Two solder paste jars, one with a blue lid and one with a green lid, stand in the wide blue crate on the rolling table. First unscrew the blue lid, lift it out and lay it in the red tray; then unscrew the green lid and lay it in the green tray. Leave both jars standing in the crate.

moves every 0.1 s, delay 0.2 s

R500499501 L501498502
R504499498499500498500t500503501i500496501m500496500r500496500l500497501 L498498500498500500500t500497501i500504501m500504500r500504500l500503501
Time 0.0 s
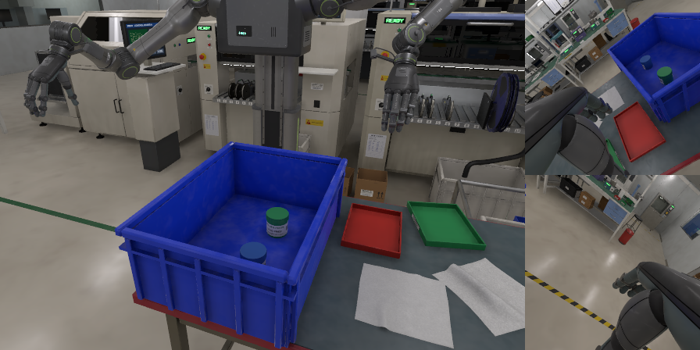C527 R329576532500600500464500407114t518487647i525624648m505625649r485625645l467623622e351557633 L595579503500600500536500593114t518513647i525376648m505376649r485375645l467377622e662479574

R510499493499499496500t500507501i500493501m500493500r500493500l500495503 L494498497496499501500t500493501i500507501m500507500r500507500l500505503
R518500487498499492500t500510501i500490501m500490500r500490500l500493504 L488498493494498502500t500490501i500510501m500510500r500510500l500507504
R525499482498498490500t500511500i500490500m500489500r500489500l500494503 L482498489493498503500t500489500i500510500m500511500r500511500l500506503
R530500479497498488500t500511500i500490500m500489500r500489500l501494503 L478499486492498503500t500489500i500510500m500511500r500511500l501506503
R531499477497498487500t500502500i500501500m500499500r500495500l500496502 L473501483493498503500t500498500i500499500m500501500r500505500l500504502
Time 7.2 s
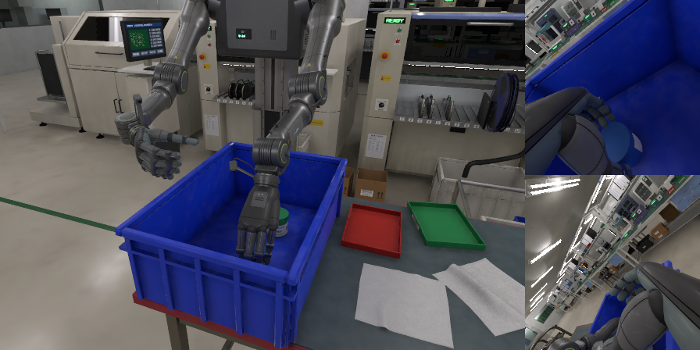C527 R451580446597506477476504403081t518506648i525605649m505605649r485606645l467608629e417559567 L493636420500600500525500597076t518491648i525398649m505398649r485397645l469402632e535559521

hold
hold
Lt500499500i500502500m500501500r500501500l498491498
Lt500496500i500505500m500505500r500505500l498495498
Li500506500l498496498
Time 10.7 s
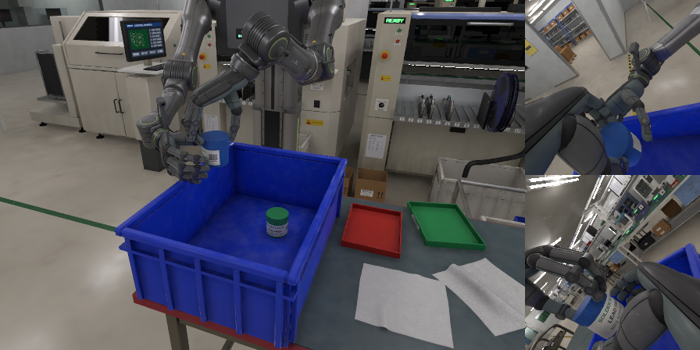C527 R469580442597506477477504403081t518506648i525605649m505605649r485606645l467608629e428555562 L472568441499600504600501502057t517481648i525406649m504405650r485412645l467396631e536537508

L499496503
hold
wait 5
L499497502
hold
L499497502
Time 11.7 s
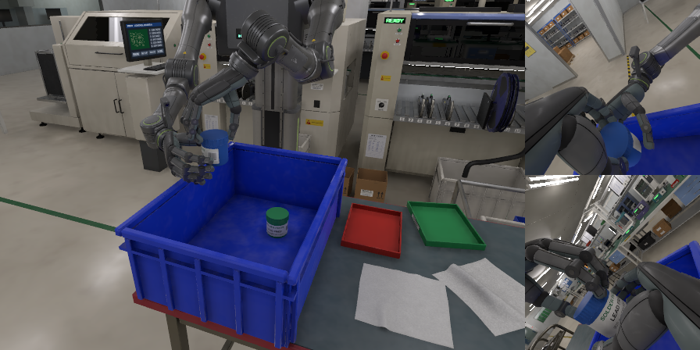C527 R470581441597506477477505403081t518506648i525605649m505605649r485606645l467608629e429554561 L471568441499600505600501502057t517481648i525406649m504405650r485412645l467396631e536536507

hold
Lt504461490m501516496l500499500
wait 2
Ri500499500l500499500
Rt500504500i500496500m500496500r500496500l500494501
Rt500505500i500494500m500495500r500495500l500493501
Ri500494500m500495500r500495500l500494500
Rt500504500i500494500m500495500r500495500l500496500
Rt500504500i500495500m500495500r500495500l500496500
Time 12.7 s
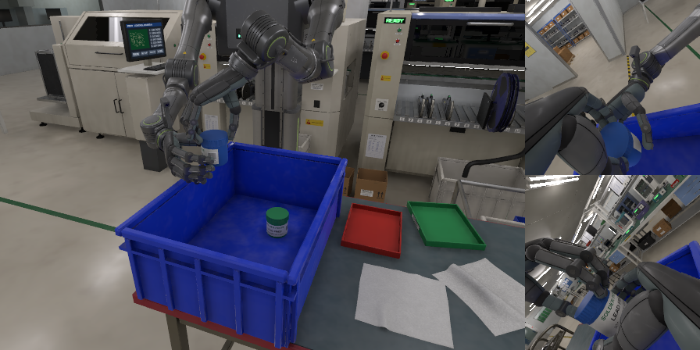C527 R470581441597506477477505403072t518510648i525599649m505600649r485601645l467601630e429554561 L471568441499600505600501502057t517481648i526406649m505405650r485412645l467395630e535536507

Rt500504500i500495500m500495500r500495500l500495500
Rt500504500i500495500m500495500r500495500 Lt505461489i498525495
Rt500504500i500495500m500495500r500495500l500496500
Rt500504500i500501500m500495500r500495500l500495500
Rt500499500m500499500r500495500l500495500
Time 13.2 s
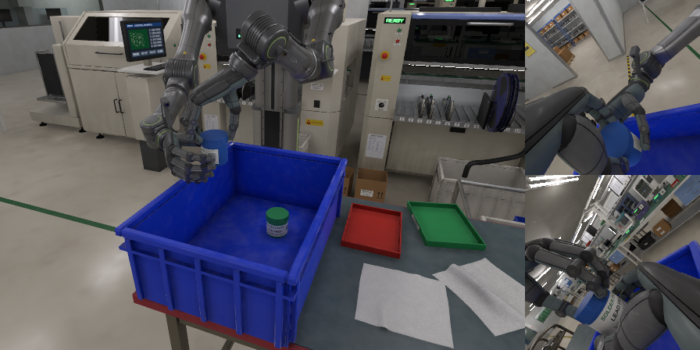C527 R470581441597506477477505403060t518516648i525593649m505593649r485594645l467594630e429554561 L471568441499600505600501502057t519481648i525406649m505405650r485413645l467395630e535536507

Rt501516498i500492499m500496499r500495500l500497500
Rt502531494i500483498m500492498
Rt503542489i499477496m500488497
hold
Rt504541489i499475495m500485496r500497500l500497500 L500497503500497500500
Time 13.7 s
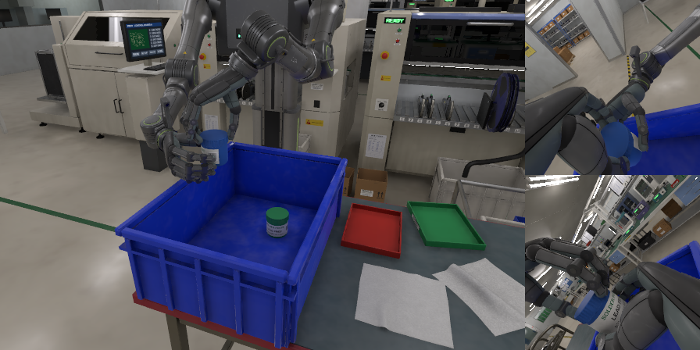C527 R470581441597506477477504403055t517520648i525592649m505593649r485588645l467590630e429554561 L471568441498600505600501502057t519481648i524406649m505405650r485413645l467395630e535536507

L500497503500493500500
L500497503500486499500
L500497503500480499500
L499497502500473498500r500506499
L499497502500467498500
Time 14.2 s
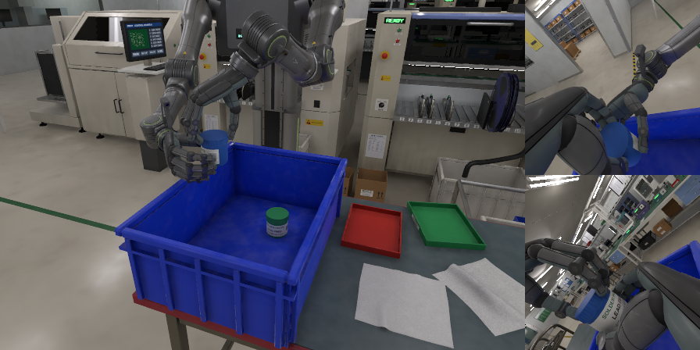C527 R471581441597506478477505403054t517521648i525593649m504593650r485585645l467587630e429554561 L471568441498600505599501515057t515480648i525406649m505405650r485412645l467395630e537541509

L499497502500460498500
L499498502500454498500r500502499
L499497501500449497500
L499498502501446497500r501500500
L499497501501444497500r501502500
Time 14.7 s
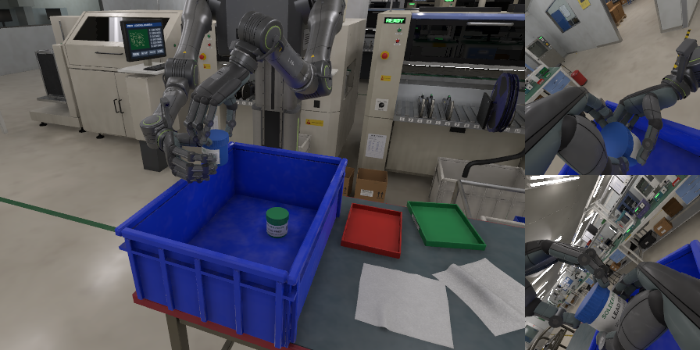C527 R471581442597506478477505403055t517521648i525593649m504593649r485585645l467587630e429554561 L471568441498600505575498567057t518481648i525406649m505405650r485414644l467395630e535552516

L499497501501443496500
L499497501501443496500
L499497502501443496500r500501500
L499497502501444496500
L500498502501446495500
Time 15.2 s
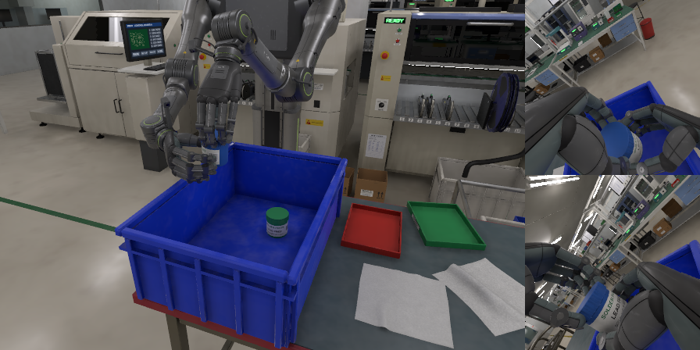C527 R471581442597506477477504403054t517521648i525592650m504593649r485585645l467587630e429554561 L471568440496600505502495600057t519481648i525406649m505405650r485414645l467395630e520554523

L500497502501450495500
L500497502501455496500
L501497502501461496500
L501497503500467497500
L501497503500473497500t501460489r500499500
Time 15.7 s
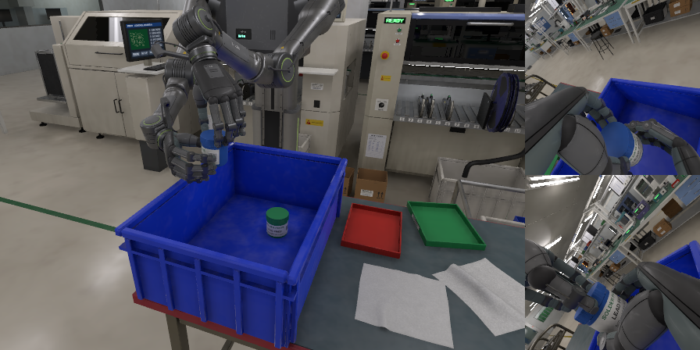C527 R470581442597506477477504403054t516520648i525592650m504593649r485585645l467587630e429554561 L470568440497600505436494576057t520481648i525406649m505406650r485414645l467395630e507541522

Rt507540488m501484496 L502497503500479498500
L502497503501486499500
Lr500503499
L502497503500497499500
hold
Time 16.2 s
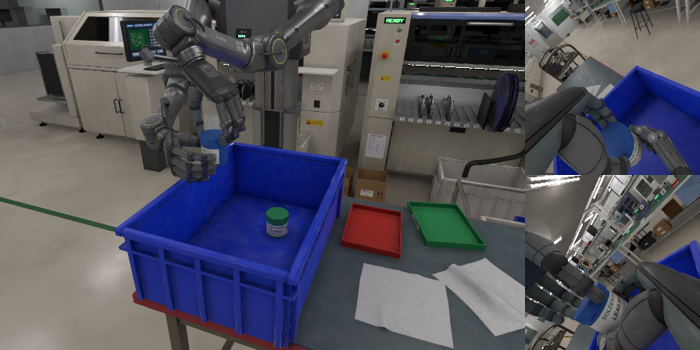C527 R470581442597506477477504403054t516520648i525592650m505593649r485585645l467587630e429555561 L471568440498600504416496554057t519481648i525406649m505405650r485414645l467395630e502530520

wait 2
L501497503500500500500
hold
Rt508540488
hold
L501499503t500468492i499520496m501513496r500501500
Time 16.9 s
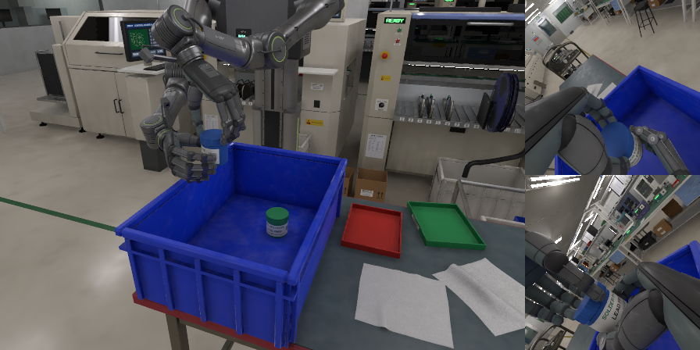C527 R470581442597506477477504403054t517520648i525592650m505593649r485585645l467587630e429555561 L471568440498600504415496553057t519481648i525406649m505406650r485415644l467395630e502530520

Lt500488498i500508499m500505499
Lt500501500i500499500m500499500r500499500
Ll500499500
Lm500499500r500498500
Lt499499500i500499500m500499500r500498500l500498499
Lt499501500i500498500m500497500r500497500l500497499
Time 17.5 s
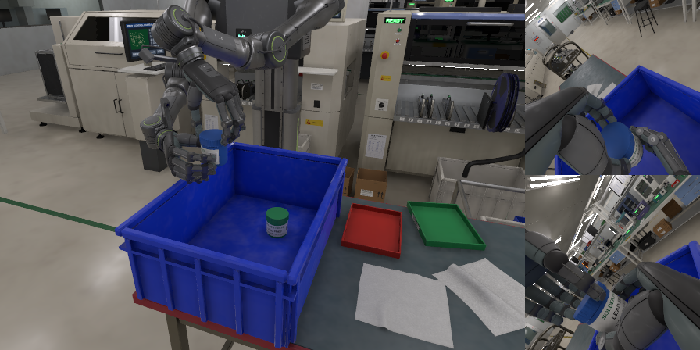C527 R470581442597506477477504403054t518520648i525592650m505592649r485585645l467587630e429555561 L471568440498600504415496553062t520484648i525404649m505404650r485414644l467394630e502530520

Lt499506500i500494500m500494500r500492500l500493497
Lt498510500i500490500m500492500r500486500l499489496
Lt499508500i500493500r500487500
Lt499503500i500498500m500498500
Li500502500l500498499
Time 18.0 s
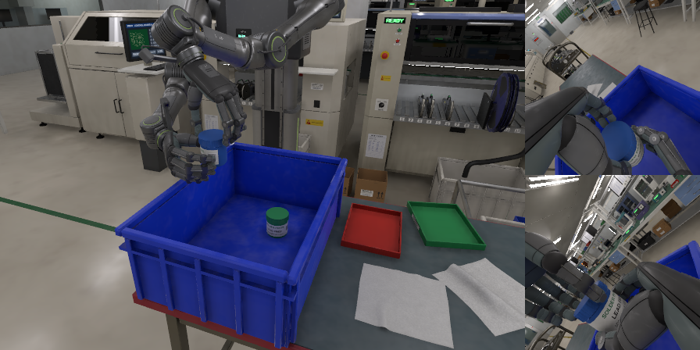C527 R470581441597506477477505403054t519520648i525592649m505592649r485585645l467587630e429554561 L471568440498600504415496553076t518491648i525396650m505397650r485402644l467389628e502530520

L501498503500501500500t500498500m500502500l501501500
L501499503500508500500t500499500
L501499503500516501500i500501500l500501501
Rt504540489m500485496 L501500503500527501500l500503501
L501499503499535502500l500503502
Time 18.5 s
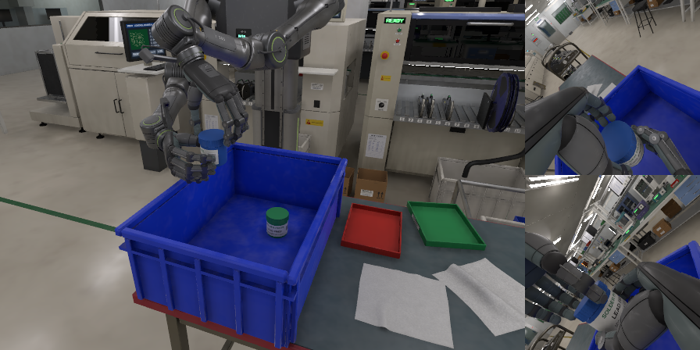C527 R470581441597506477477505403054t519520648i525592649m505592649r485585645l467587630e429554561 L471568440498600504418496557076t518491648i525397650m505397650r485397644l467386627e503533520

L501499503499543502500
L501499503499550502500l500501501
L501499503499554503500l500502501
L501499504498556503500
L501498503498557503500l500503501
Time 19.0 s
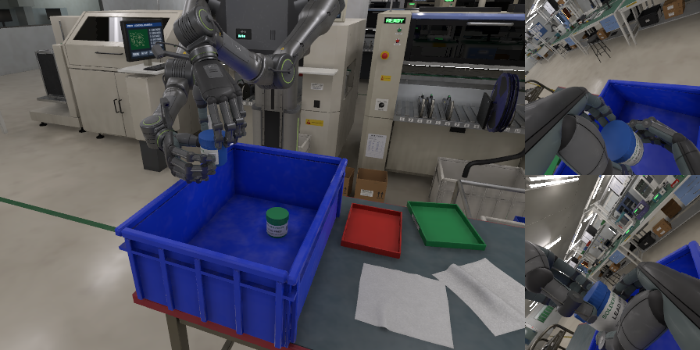C527 R470581441597506477477505403054t518521648i524592649m504592649r485585645l467587630e429554561 L471568440499600505463495593076t518491648i525397649m505398650r485397644l467389628e513550524

L501498503498557503500
L501498503499557504500l500503501
L501498503500557504500
L501497503500557504500
L501497503500556504500
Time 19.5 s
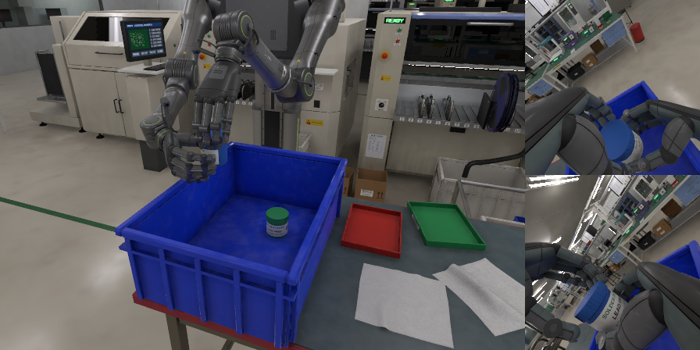C527 R470581441597506477477505403054t518520648i524592649m504592649r485585645l467587630e429554561 L471568441500600504544496590076t518491648i525397649m505398650r485397644l467393630e529555520

L501497503500554504500
L501497502500552504500
L501496502500546504500
L501496502500537504500
L501497503500525503500
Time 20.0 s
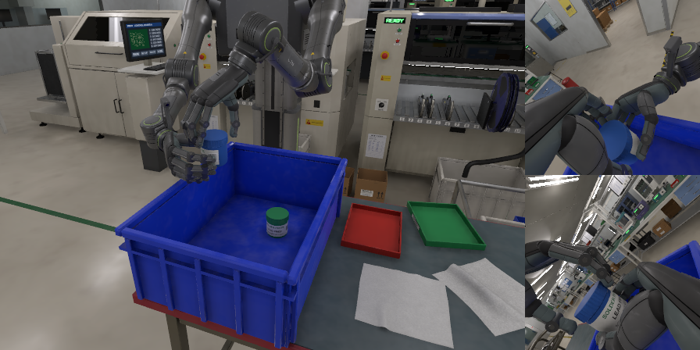C527 R470581441597506477477505403054t518520648i524592649m504592649r485585645l467587630e429554561 L471569441500600504595499531076t518491648i525397649m505398650r485397644l467394630e536543510

L500497503500514502500
hold
hold
hold
hold
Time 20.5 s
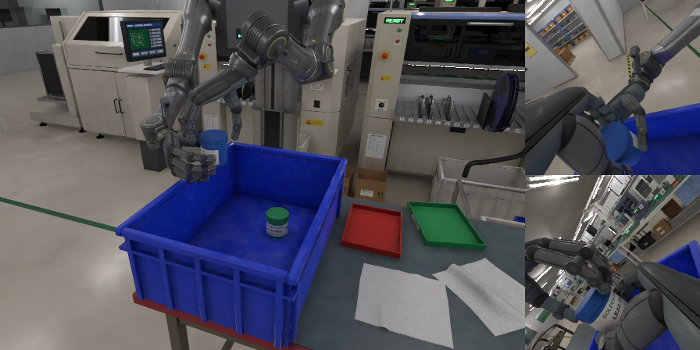C527 R470581441597506477477505403054t518520648i524592649m504592649r485585645l467587630e429554561 L471568441498600504600502502076t518491648i525397649m505398650r485397644l467394630e536536508

Lt500497500i500502500m500504500r500504500l500502500
Lt500496500i500504500m500505500r500505500l500504500
Lt500496500m500505500r500505500
Lt500496500i500504500m500506500r500505500l500504500
Rt504539489i500475494 Lt500496500i500504500m500506500r500505500l500504500
Lt500496500i500504500m500501499r500505500l500504500
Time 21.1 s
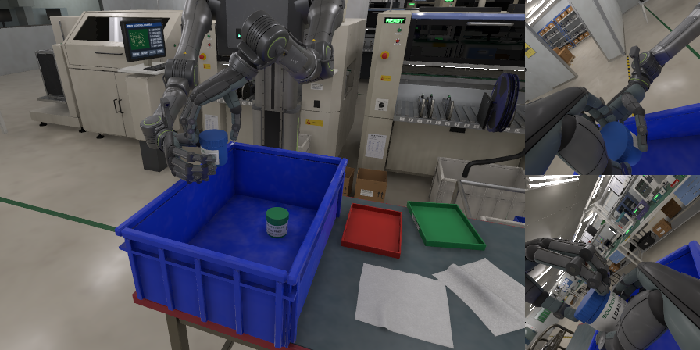C527 R470581441597506477477505403054t518520648i524592649m504592649r485585645l467587630e429554561 L471568441498600504600502502067t518487648i525401649m505403650r485403644l467399630e536536507

Lt500496500i500505500m500499499r500505500l500503500
Lt500496500i500505500r500505500l500503500
Lt500496500i500500499r500504500l500504500
Lt500493499i500504499m500502500r500501500l500504500
Lt501478496i499513498m500507499
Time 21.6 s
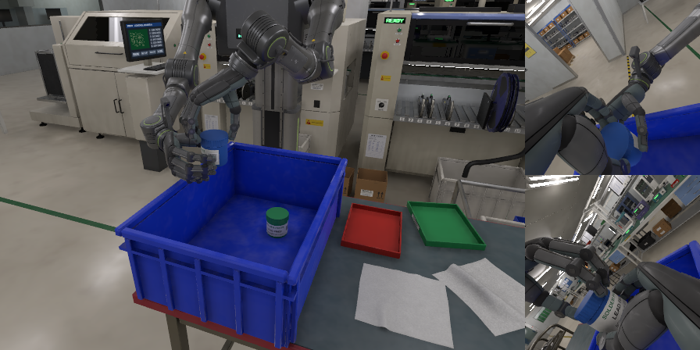C527 R470581441597506477477505403054t517520648i525592649m504592649r485585645l467587630e429554561 L471568441498600504600502502061t518483648i525405649m505403649r485411644l467405630e536536507

Lt502464491i499522497m500511498
L500498503500497500500t503461490i499524496m500513498
L500498502500491499500t503461489i499526495m500515497
L499498502500483499500i499527495r500502500l500503500
L499498502500474499500
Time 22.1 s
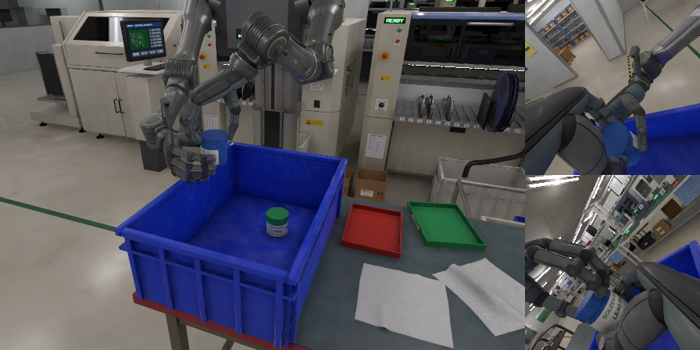C527 R470581441597506477477505403054t517520648i525592649m504592649r485585645l467587630e429554561 L471568441498600504600502505056t518479648i525406649m504404649r485410644l467408630e536538508

L499499502501466498500
L499499502501458498500
L498498502501451498500
L499498502500447497500
L498498502500445497500
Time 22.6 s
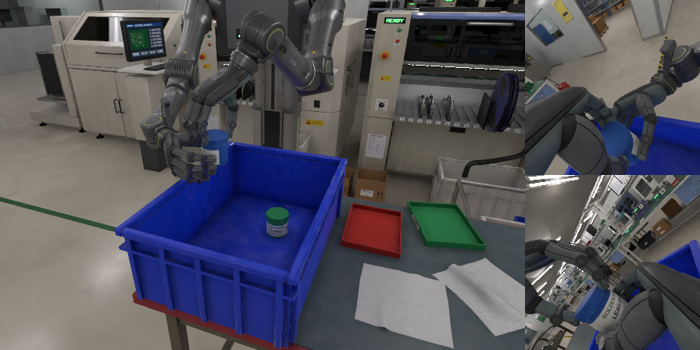C527 R471581441597506477477505403054t518521648i525592649m504592649r485585645l467587630e429554561 L471568441498600505585499553056t518479648i525406649m504404649r485412644l467410630e537550514

L499498501500444497500
L499498501501444497500
L499498500501444496500
L500498500501444496500
L500498501500444496500
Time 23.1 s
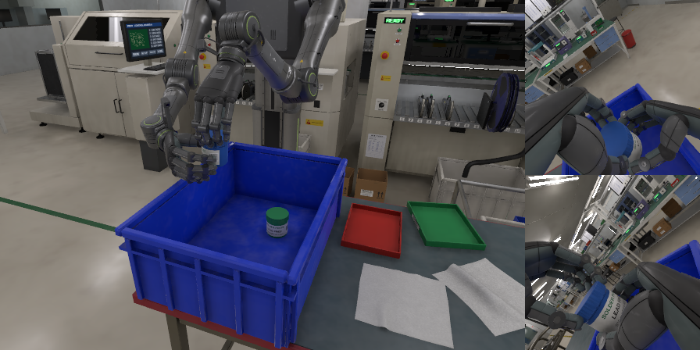C527 R471581442597506477477505403054t517520648i525592649m504592649r485585645l467587630e429554561 L471568441497600505520495598056t519479648i525406649m504404649r485412644l467410630e524555522

L500498501500445496500
L500498501500446495500
L501497501501450496500
L501495501501456496500
L502493502500464497500
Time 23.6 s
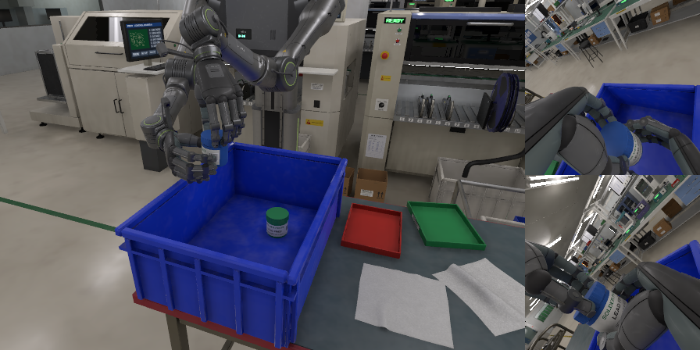C527 R471581442597506477477504403054t516520648i525592649m504593649r485585645l467587630e429554561 L470568440497600505444494582056t519479648i525406649m504404649r485412644l467410630e508544523

L502491502500473497500
L502492503500482498500
L502493502500490499500
Rt507540489i499475494
hold
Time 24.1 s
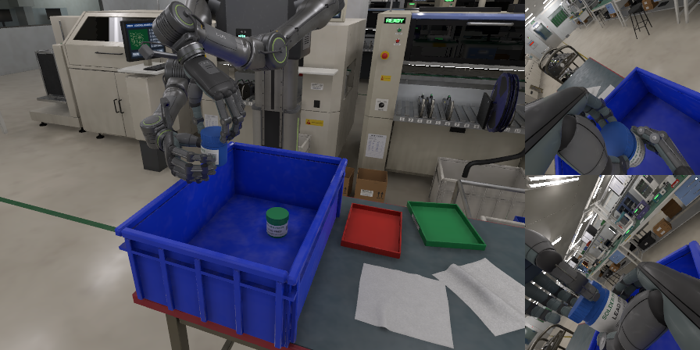C527 R470581441597506477477504403054t516520648i525592649m504593649r485585645l467587630e429554561 L471566440498600505416496555056t519479648i525406649m504404649r485412644l467410630e502529519

L501498503
Lt501461489i499526495m501515497
hold
L501495503
L501491502
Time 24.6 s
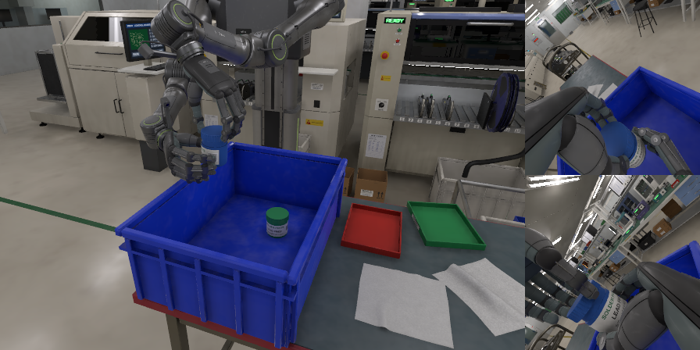C527 R470581441597506477477504403054t517520648i524592649m504592649r485585645l467587630e429555561 L471565440498600505416496554056t519479648i525406649m504404649r485412644l467410630e502529519

L504485500500501501500
L508483496500502502500m501515496r500505499
L524492487501506505500
L541504479501509507500
L559515473501513509500
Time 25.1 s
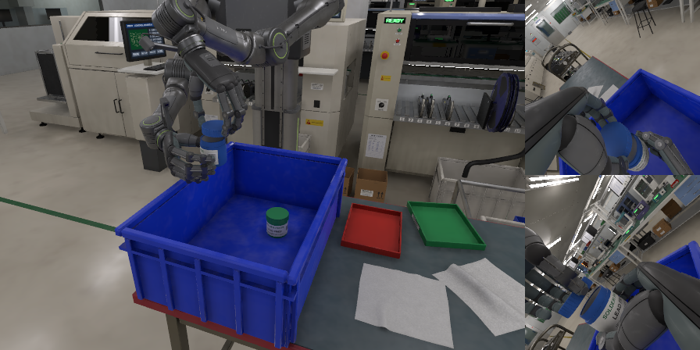C527 R470581442597506477477504403054t518520648i524592649m504592649r485585645l467587630e429554561 L473561438496600505417494556056t518479648i525406649m505404649r485413644l467410630e504528517

L568521472501515509500
L574522476500517508500
L575522482499518506500
L575522489498519504500
L575522495497520502500
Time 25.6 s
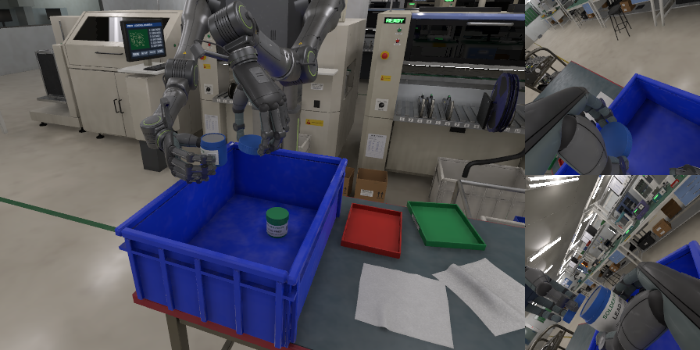C527 R470581441597506477477505403054t518520648i524592649m504592649r485585645l467587630e429554561 L500570427486599509432484572056t518479648i525406649m505404649r485414644l467410630e531543512

L575523501497522500500
L574523507497523499500
L573524513497525498500
L571525519497526496500
L568527526497528495500
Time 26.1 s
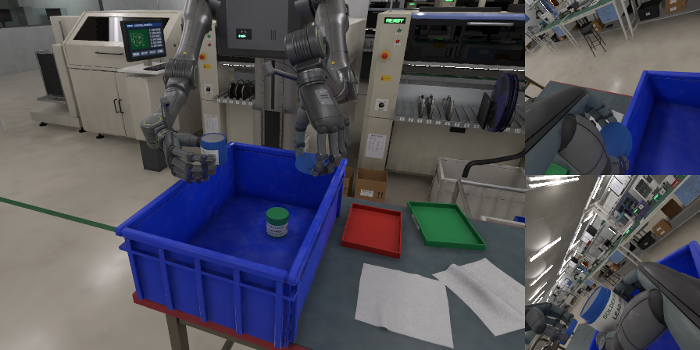C527 R470581441597506477477505403054t518520648i524592649m504592649r485585645l467587630e429554561 L532580426489599509459487590056t518479648i525406649m505404649r485414644l467410630e563558516

L565530531498529494500
L560533537499530494500
L556536541499531494500
L550541545499530496500
L545545547499529497500
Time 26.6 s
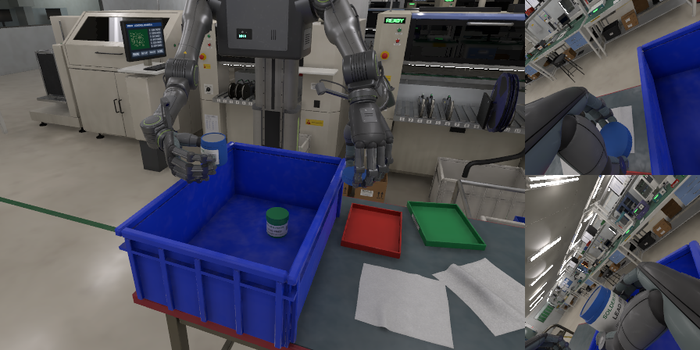C527 R470581441597506477477505403054t518520648i524592649m504592649r485585645l467587630e429554561 L560594439502600508500492600056t518479648i525406649m505404649r485414644l467410630e596568532

L539550548499526499500
L533554548499523501500
L528558546498519503500t503460488
L524560543497514505500
L519559536497509506500
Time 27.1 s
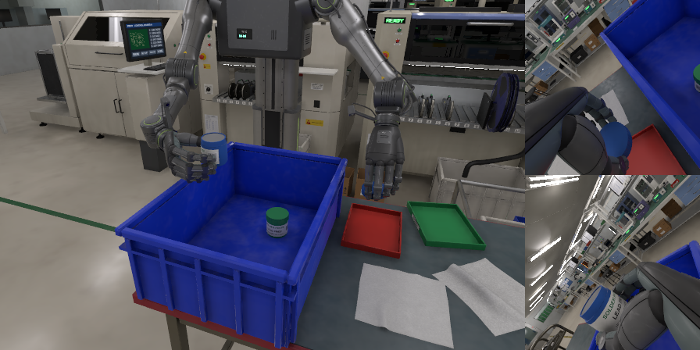C527 R470581442597506477477505403054t518520648i524592649m504592649r485585645l467587630e428554561 L576615458506600504537494593056t518479648i525406649m505404649r485414644l467410630e619572555

L514555529497504506500
Rt504539489 L508545518
L504534510
L501520504499500501500
hold
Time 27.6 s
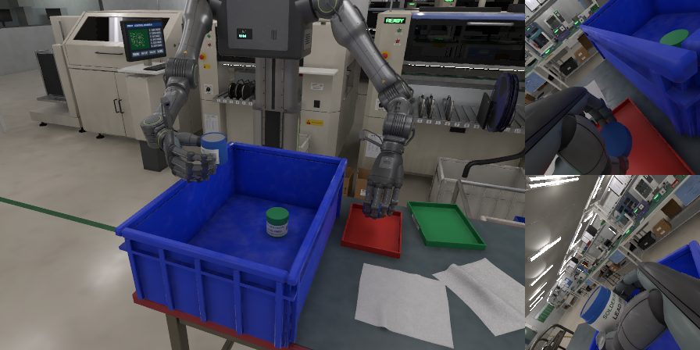C527 R470581442597506477477505403054t517520648i524592649m504592649r485585645l467587630e428554561 L582637468500600501545499589056t518479648i525406649m505404649r485414644l467410630e623578570

hold
hold
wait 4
L499498500
hold
L499498500
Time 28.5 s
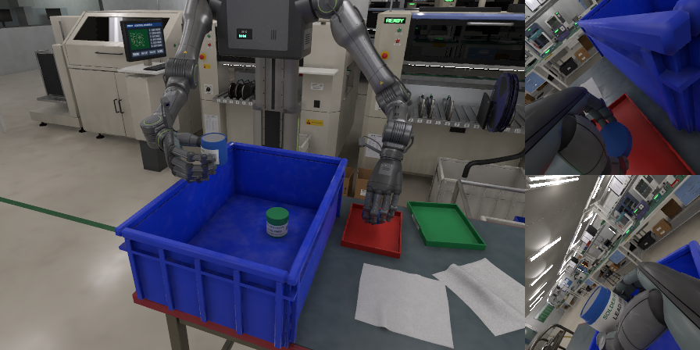C527 R470581442597506477477505403054t517520648i524592649m504592649r485585645l467587630e429554561 L582640468500600500545500589056t518479648i525406649m505404649r485414644l467410630e622579571

hold
hold
hold
L499505502t504460488
L499513502
L499520501
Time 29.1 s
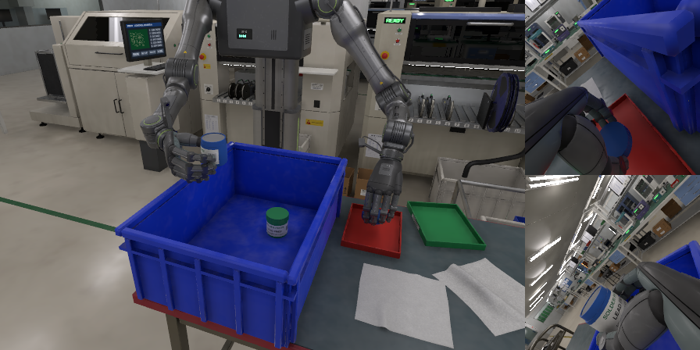C527 R470581442597506477477505403054t517520648i524592649m504592649r485585645l467587630e429554561 L582640468500600500545500589056t518479648i525406649m505404649r485414644l467410630e621580571

L499523501
L500519501
L500513502
L500506502
hold
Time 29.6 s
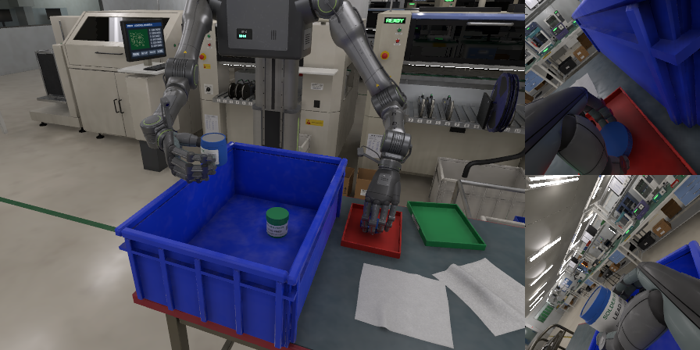C527 R470581442597506477477505403054t517520648i524592649m504592649r485585645l467587630e429554561 L582649468500600500545500589056t519479648i525406649m505405649r485414644l467410630e617583571

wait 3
Lt501470493i499520497m500511498r501502500
Lt500489498i500507499m500504499r500501500
Lt500501500i500499500m500499500r500499500
Ll500499500
Li500499500m500499500r500499500l500498500
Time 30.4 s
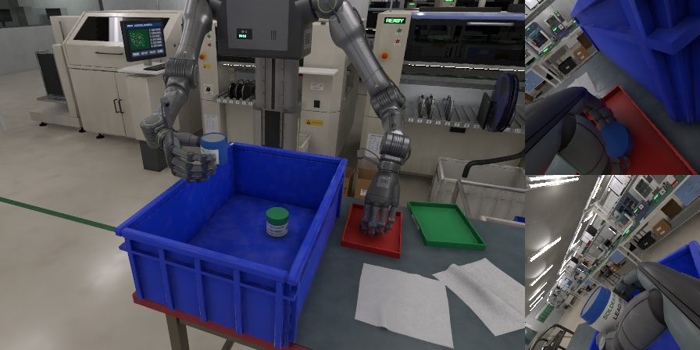C527 R470581442597506477477505403054t517520648i524592649m504592649r485585645l467587630e429554561 L582649468500600500545500589058t519481648i525405649m504404649r485414644l467410630e617583571

Lt500499500i500499500m500499500r500499500
Lt500502500i500497500m500497500r500497500l500496500
Lt500507500i500493500m500493500r500491500l500491500
Lt499512500i500491500m500491500r500486500l501490500
Lt499510500i500492500m500492500r500486501l501491500
Lt499505500i500497500
Li500501500
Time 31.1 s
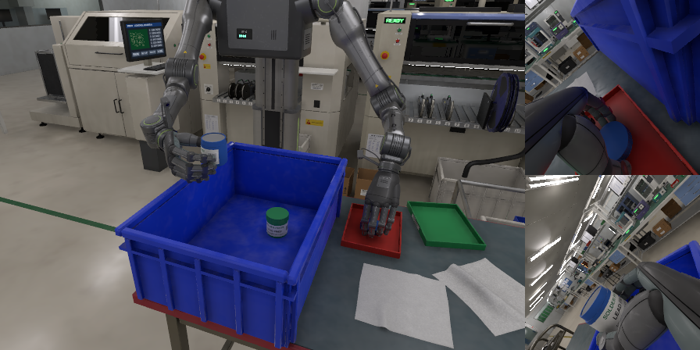C527 R470581442597506477477505403054t517520648i524592649m504592649r485585645l467587630e429554561 L582650468500600500545500589077t518490648i525396649m504395649r485402644l467399630e617583571

Lt500499500l500497499
L499495501m500501500
L499490501m500502500
L499480502m500503500
L499470502500500499500m500503500
